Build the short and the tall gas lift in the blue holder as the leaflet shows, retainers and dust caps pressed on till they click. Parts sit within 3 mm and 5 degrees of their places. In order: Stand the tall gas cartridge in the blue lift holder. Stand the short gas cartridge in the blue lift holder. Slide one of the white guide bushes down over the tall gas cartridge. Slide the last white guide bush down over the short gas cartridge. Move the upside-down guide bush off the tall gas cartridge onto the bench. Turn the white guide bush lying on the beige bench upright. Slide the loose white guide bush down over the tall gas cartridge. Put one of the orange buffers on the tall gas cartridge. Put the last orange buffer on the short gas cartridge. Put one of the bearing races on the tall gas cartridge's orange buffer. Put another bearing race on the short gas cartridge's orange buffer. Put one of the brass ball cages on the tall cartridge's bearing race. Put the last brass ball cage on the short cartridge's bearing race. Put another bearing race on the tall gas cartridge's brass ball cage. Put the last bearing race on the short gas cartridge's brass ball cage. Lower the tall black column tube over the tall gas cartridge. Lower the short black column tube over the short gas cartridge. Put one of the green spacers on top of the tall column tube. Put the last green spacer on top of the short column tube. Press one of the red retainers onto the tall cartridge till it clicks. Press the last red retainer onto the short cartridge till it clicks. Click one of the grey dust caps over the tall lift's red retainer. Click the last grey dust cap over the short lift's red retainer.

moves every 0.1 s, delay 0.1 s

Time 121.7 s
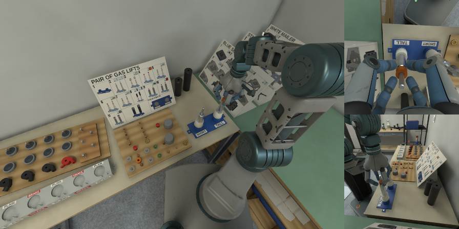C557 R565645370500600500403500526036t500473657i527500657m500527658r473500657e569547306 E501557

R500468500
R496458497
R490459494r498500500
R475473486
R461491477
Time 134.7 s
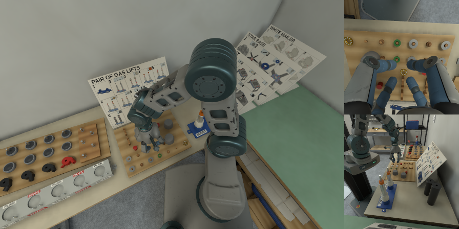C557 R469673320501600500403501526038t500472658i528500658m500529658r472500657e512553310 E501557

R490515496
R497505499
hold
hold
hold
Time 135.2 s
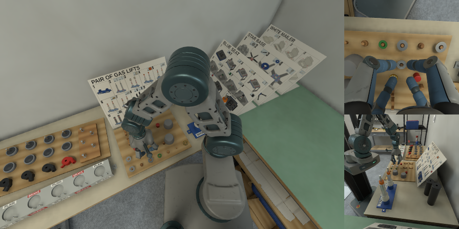C557 R465679318500600500404500526038t500472658i528500658m500529658r472500657e507555310 E501557

R501513501
R501526501501500501500
R500528500
R500521500
R501511500
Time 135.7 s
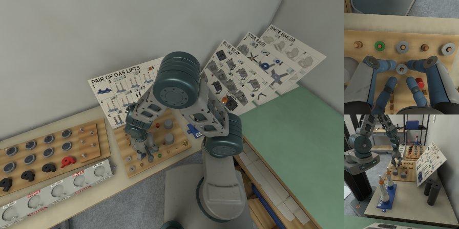C557 R466687318500600500403500526038t500472658i528500658m500529658r472500657e502559311 E501557

R500504500
hold
hold
Rt500505500i495500500m500494500r505500500
hold
Rt500505500i495500500
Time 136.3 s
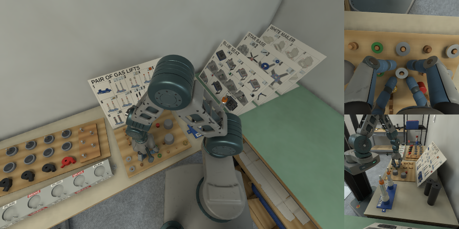C557 R466690318500600500403500526034t500473658i527500658m500526658r474500657e499561312 E501557

Rt500506500i495500500m500494500r505500500
Rt500506500i495500500m500494500r505500500
Rt500507499i495500500m500497500r505500500
Rt500505499i500500499m500500499r500500499
Rt500505498i494500497m500493497r505500498
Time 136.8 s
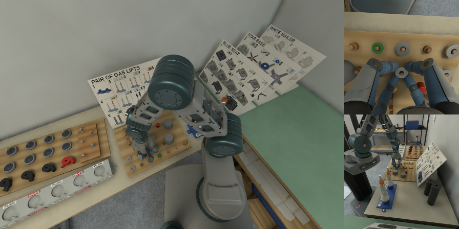C557 R466690318500600500403500526025t500477659i522500658m500521659r478500658e499561312 E501557

Rt500506497i491500496m500490495r508500496
hold
Rm500491496
Ri493500497m500492497
hold
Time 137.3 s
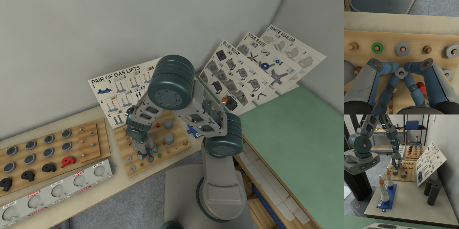C557 R466690318500600500403500526022t500479658i520500657m500520657r479500657e499561312 E501557

hold
R500487501
R502472501
R510460504
R517456508
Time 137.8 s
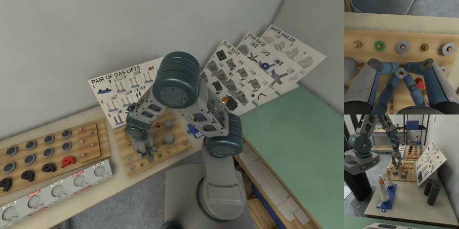C557 R466682318499600501403499526021t500479658i520500657m500519657r479500657e508555311 E501557

R525457513
R531460516
R537464518
R539468520
R540471521
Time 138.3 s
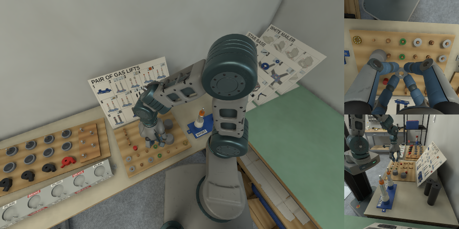C557 R479662325499600501403499526021t500479658i520500657m500519657r480500657e530548309 E501557

R542473521
R543475521
R544477522
R544478523
R544479523
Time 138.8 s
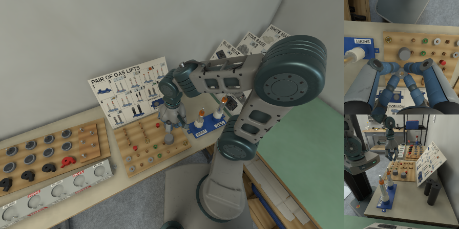C557 R501648336499600501403499526021t500479657i520500657m500519657r480500657e554545303 E501557

R544480523
R544481523
R545481523
R545481522
R544482523
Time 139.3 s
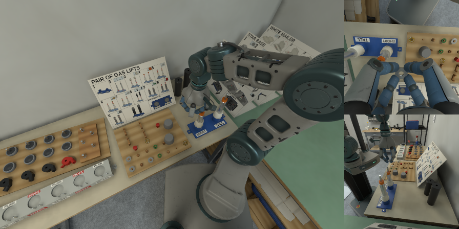C557 R527636350499600500403499526022t500479658i520500657m500520658r479500657e566545294 E501557

R544482523
R545483523
R545484523
R545486523
R544488523
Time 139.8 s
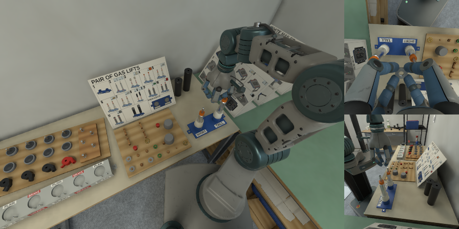C557 R548628361499600500403499526022t500479658i520500657m500520658r479500657e569545294 E501557

R538495519
R528502514
R514503508
R504501503i494500498m499492497
Rm499492497
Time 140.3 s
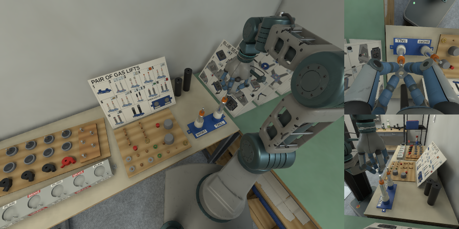C557 R566626370499600500403499526022t500479658i520500657m500520658r479500657e571546299 E501557

Rm499492497
Rm499492496r508501497
R499506500t500504498i494501497m499492496r508501497
R498516500500500499500i494501497m499492496
R499520500i494501497m499492496r507501497
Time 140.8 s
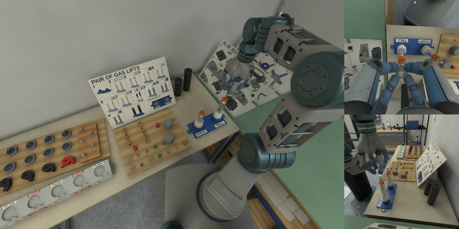C557 R565628370500600501404499526022t500479657i520500657m500520658r479500657e570546300 E501557

R499517501m499492497r507501497
R500515500i494501498m499492497r507501497
R500517500i494501498m499492497
R500519500i494501498m498492497r508501497
R500521500i494501497m498492496r508501496
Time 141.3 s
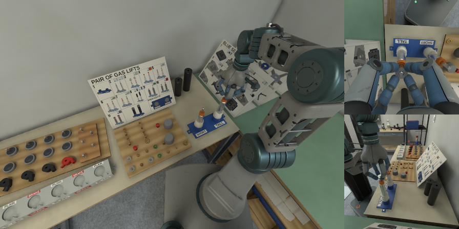C557 R565636370500600500403500526022t500479657i520500657m500520658r479500657e570546302 E501557

R500516500i494501497m498492496r508501496
R500508499i494501497m498492496
Ri494501498m498492497r507501497
Ri494501498m498492497r507501497
Ri494501498m498492497r507501497
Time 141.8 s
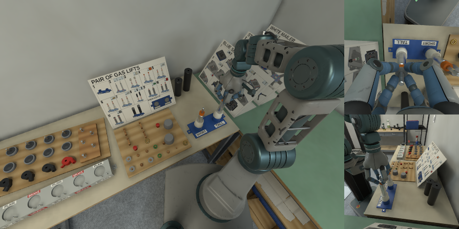C557 R565643370500600501403500526022t500479657i520500657m500520658r480500657e570547305 E501557

Rt500503499i496501498m499494497r505501498
Rt500501500i499500499m500498499r502500499
Rt500499500i501500500m500501500r499500500
Rt500497500i503500500m500503500r497500500
Rt500495500i505500500m500505500r495500500
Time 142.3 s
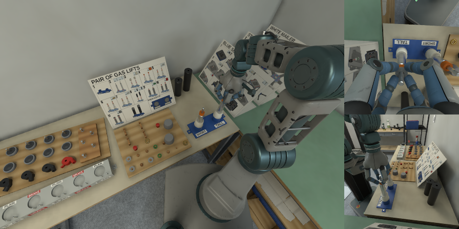C557 R565643370500600501404500526024t500478658i522500658m500521658r478500657e570547305 E501557

Rt500493500i507500500m500508500r493500500
Rt500496500i505500500m500506500r495500500
hold
hold
hold
R500483500e504500493
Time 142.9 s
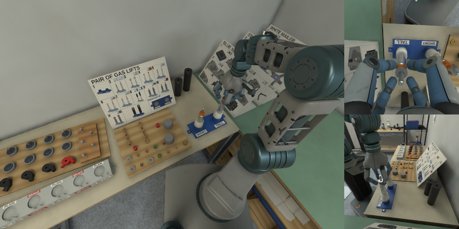C557 R565643370500600501403500526038t500472658i528500658m500529658r472500657e570547305 E501557

R500466500
R496454497
R489454494
R475467485
R463483475
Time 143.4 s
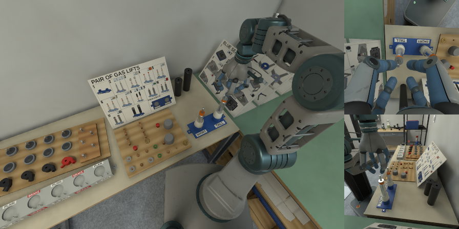C557 R560623367500600501404500526038t500472658i528500658m500529658r472500657e570545296 E501557

R456500469
R454511469
R455518470
R456522470
R456524470
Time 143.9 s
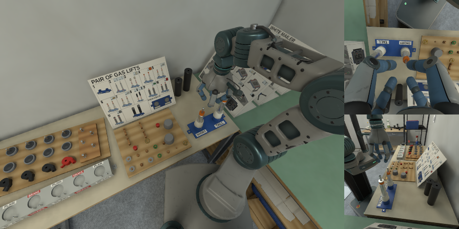C557 R537628351501600501404501526038t500472658i528500658m500529658r472500657e570546289 E501557

R457525471
R458527471
R458528471
R458528472
R459528472
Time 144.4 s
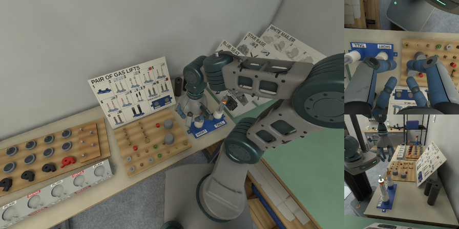C557 R517641337501600501404501526038t500472658i528500658m500529658r472500657e567546293 E501557

R459529472
R459529472
R459530472
R459530472e455503516
R460531472e451507510
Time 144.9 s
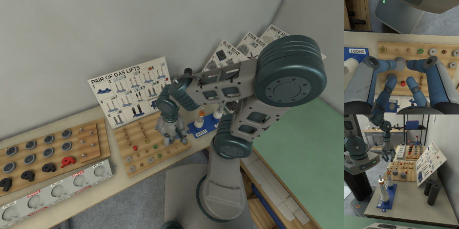C557 R494658321501600501404501526038t500472658i528500658m500529658r472500657e545545305 E501557

R462531472e449510505
R461532473
R462533475
R470531479
R479526485
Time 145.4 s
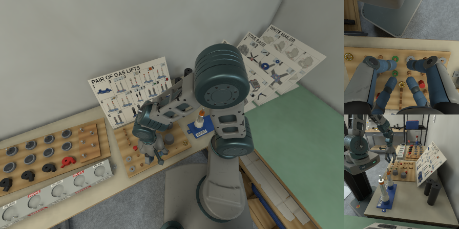C557 R475675308501600501404501526038t500472658i528500658m500529658r472500657e518552305 E501557

R489516493
hold
hold
hold
hold
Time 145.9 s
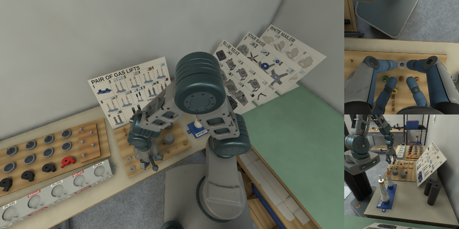C557 R472679306500600501404500526038t500472658i528500658m500529658r472500657e512554305 E501557

R500514499499500500500
R500527499
R500528499
R500520500500500501500
R500510500
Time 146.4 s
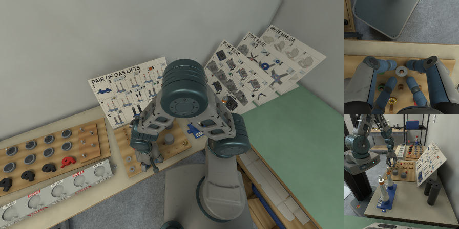C557 R472688306501600500404501526038t500472658i528500658m500529658r472500657e506559305 E501557

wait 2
Rt500505500i495500500m500495500r504500500
hold
Rt500506500i495500500m500494500r504500500
Rt500506500i495500500m500494500r504500501
Rt500506500i495500500m500494500r504500501
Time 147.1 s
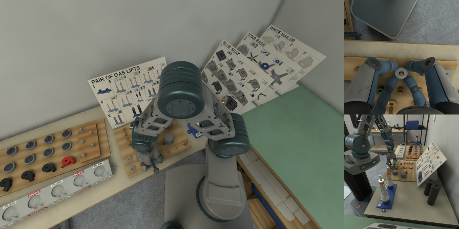C557 R472690306500600500404500526031t500476658i524500658m500525658r475500657e504560305 E501557

Rt500504499i495500500m500493499r505500500
Rt500501499i499500500m500492499r501500500
Rt500504498i496500498m500494497r505500498
Rt500508497i492500496m500491496r509500496
hold
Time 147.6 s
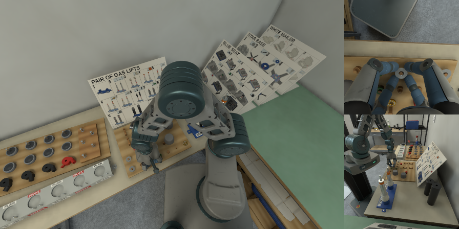C557 R471690306499600500404499526025t500478658i521500658m500522659r477500658e504560305 E501557

Rt500507497
hold
hold
R503488501
R507475504
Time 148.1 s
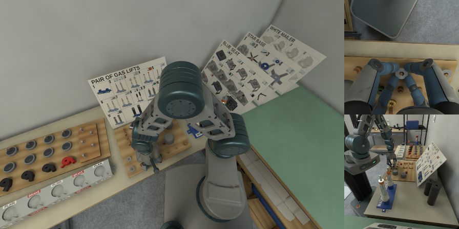C557 R472690306499600500404499526023t500480658i520500657m500521658r478500658e504560305 E501557

R516467512
R526466519
R532467524
R534469525
R534470525
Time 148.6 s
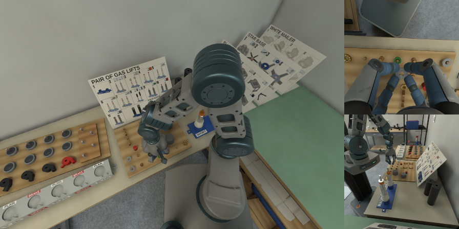C557 R481674313499600500404499526022t500481657i520500657m500521658r479500657e524551307 E501557

R535470526e552493494
R536471527
R536471526
R534471526
R535472527t500504499i493500497m500491496
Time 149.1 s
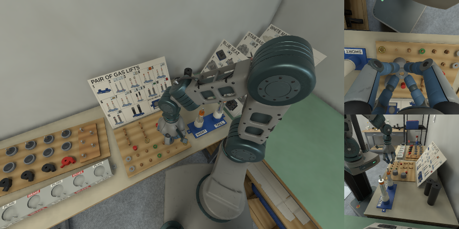C557 R502656328499600500403499526022t500481657i520500657m500521658r479500657e555545302 E501557

R536472527500500500500
R536473527
R536473527
R536474528
R537476528
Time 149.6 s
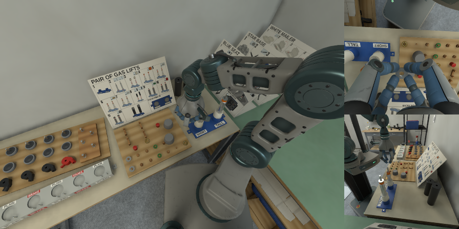C557 R519643341498600499403499526022t500480658i520500657m500521658r479500657e566545296 E501557

R536479528
R531488523
R523496518
R512500510
hold
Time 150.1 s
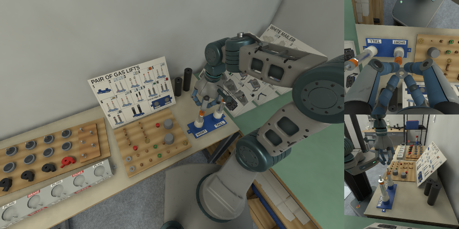C557 R536634354499600499403499526022t500480658i520500657m500521658r479500657e569545295 E501557

hold
hold
hold
R500511500
R500521500
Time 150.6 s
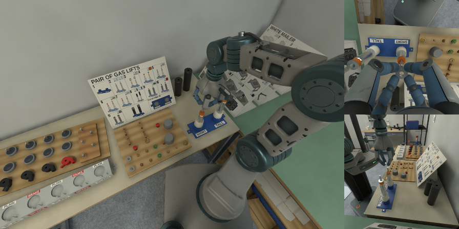C557 R537634355499600500403499526022t500480658i520500657m500521658r479500657e569545295 E501557

R500521500
R500515500501500500500t500505498i493499497m501492497r507499497
R500514500
R500517499
R500520500
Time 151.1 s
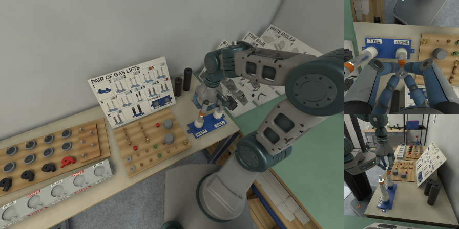C557 R537645355499600500403499526022t500480658i520500657m500521658r479500657e566545299 E501557

R500520500
R500512500
R500504500
hold
hold
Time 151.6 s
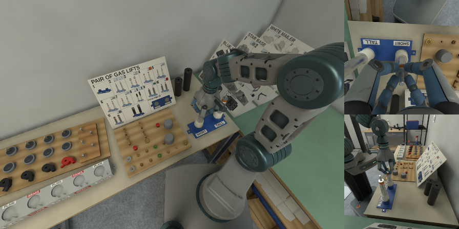C557 R537651355499600500403499526022t500480658i520500657m500521658r479500657e565546302 E501557

Rt500503499i496500499m501496499r503500499
Rt500499500i499500500m500499500r499500500
Rt500498500i502500500m500502500r498500500
Rt500496500i504500500m500504500r496500500
Rt500491499i509500499m500508499r492500499
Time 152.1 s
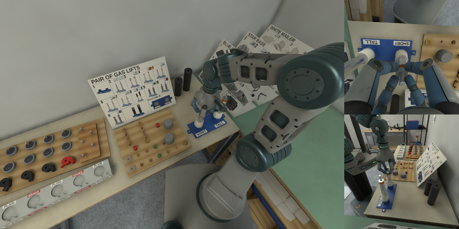C557 R537651355499600500403499526026t500478658i522500658m500523658r477500658e565546302 E501557

Rt500493500i507500500m500506499r494500500
Rr497500500
Ri501500500m500501500
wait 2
R500484500
R500467500
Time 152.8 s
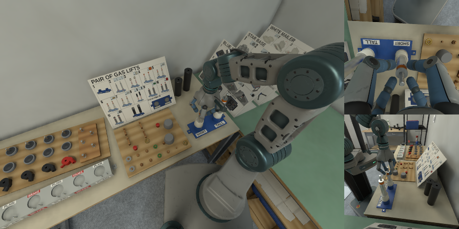C557 R537651355499600500403499526039t500471658i528500657m500529658r472500658e566546300 E501557

R499455498500501500500
R497453496500502500500
R489468486499503499500
R481489476499503499500
R477515472499504500500
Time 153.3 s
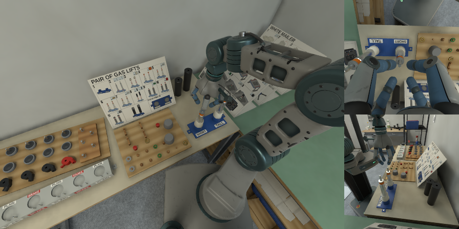C557 R533632351500600501404500529039t500471658i528500657m500529658r472500658e570545291 E501557

R478534473500504500500
R480545475499504500500
R481547476499504500500
R483548478500504501500
R486549481500504501500
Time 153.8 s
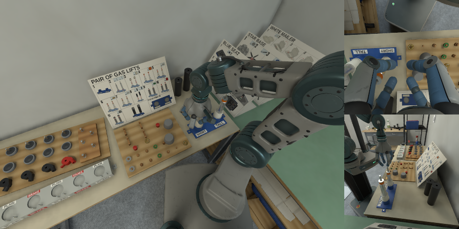C557 R524649338501600500407501536039t500471658i528500657m500529658r472500658e566545295 E501557

R488550484500504501500
R490550487500504500500
R494542491
R497531495500502501500
R499516498
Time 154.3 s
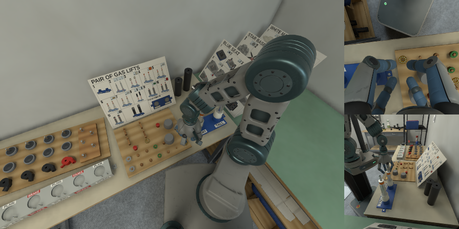C557 R518676330501600500409501542039t500471658i528500657m500529658r472500658e546548310 E501557

R500505500
Re516512485
hold
hold
hold
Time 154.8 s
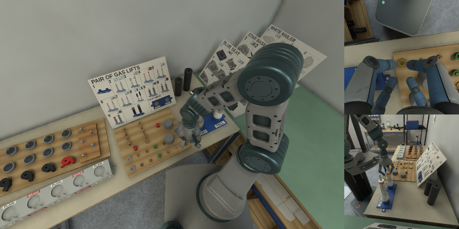C557 R517678330500600500410500543039t500471658i528500657m500529658r472500658e548552308 E501557

hold
hold
hold
R500500500
hold
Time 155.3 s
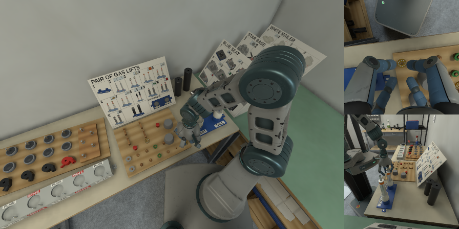C557 R518678330500600500410500543039t500471658i528500657m500529658r472500658e549552307 E501557

hold
hold
R500514500
R500527500
R499528501
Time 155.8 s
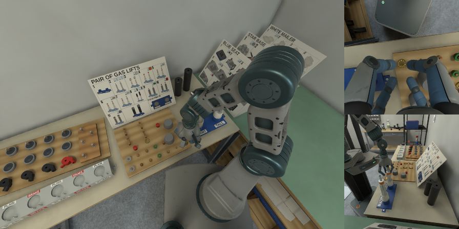C557 R518680330500600500410500543039t500471658i528500657m500529658r472500658e547553308 E501557

R499521500
R500511500
hold
Rt500501500
R501501500
Rt500501499
Rt500506500i495500500m500494500r505500500
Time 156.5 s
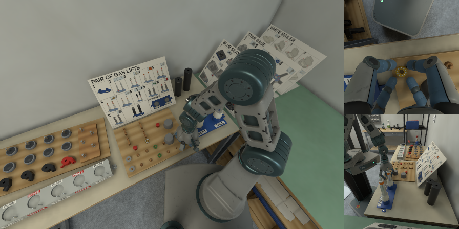C557 R518689330500600500410500543039t500471658i528500657m500529658r472500658e540558313 E501557

hold
Rt500505500i495500500r505500500
Rt500506500i495500500m500493499r505500500
Rt500506500i495500500m500492499r505500500
Rt500506500i495500500r505500500
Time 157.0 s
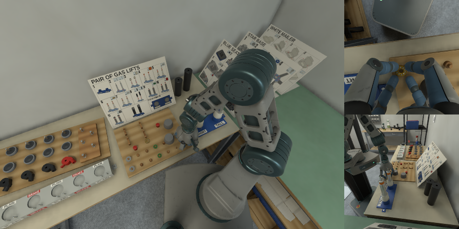C557 R517689330499600500410499543025t500480658i521500657m500524658r479500658e541558313 E501557

Rt500499500i495500500m500493499r505500500
Ri495500500m500498500r501500500
Rt500500499i499500500m500498499r502500499
Rt500506498i495500497m500493497r506500497
Rt500508498i493500496m500490496r509500496
Rt500507498r509500496
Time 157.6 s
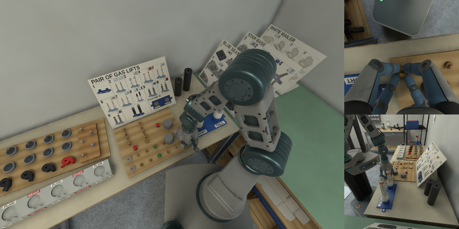C557 R517689330500600500410500543015t500484657i516500657m500519657r483500657e541558313 E501557

Ri494500497
Ri495500497m500494497r506500497
Rt500503499i493500497m500493497r507500497
Rt500504498i492500496m500492496r508500496
Rm500491496r509500496
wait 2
R501487500
R501470501
R502456502
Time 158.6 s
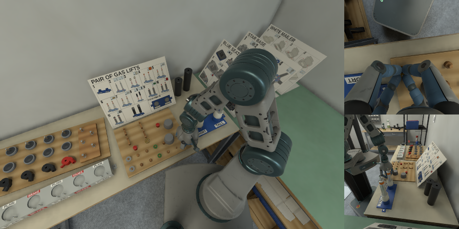C557 R518685330500600500410500543009t500488656i514500656m500516656r486500656e545554310 E501557

R505449504
R509446507
R513446510
R518448514
R521450517
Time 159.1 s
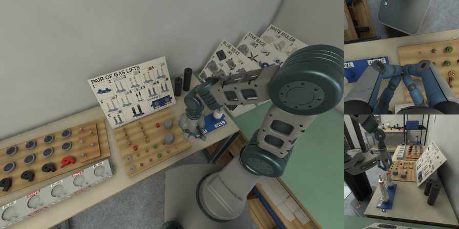C557 R522658334499600501410499543009t500488656i514500656m500516656r486500656e565546296 E501557

R525454520
R528456523
R530459525
R533462527
R535466528
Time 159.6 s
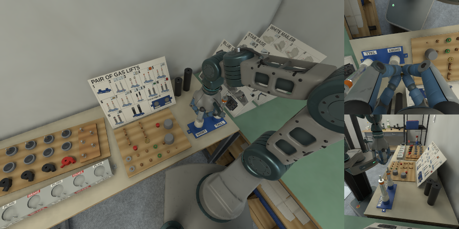C557 R534637344499600500410499543009t500488656i514500656m500516656r486500656e573545289 E501557

R536468529
R537471531
R539474532
R541482533
R540491532
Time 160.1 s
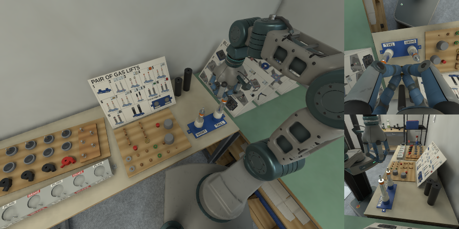C557 R555619362499600500410499543009t500488656i514500656m500516656r486500656e574546293 E501557

R528506523
R515517512
R506514504
hold
hold
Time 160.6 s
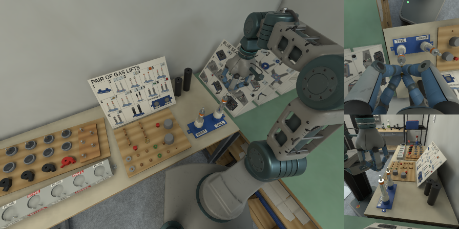C557 R566623370500600500410500543009t500488656i514500656m500516656r486500656e574547299 E501557

R500500500
hold
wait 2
R499500500
R499500501
hold
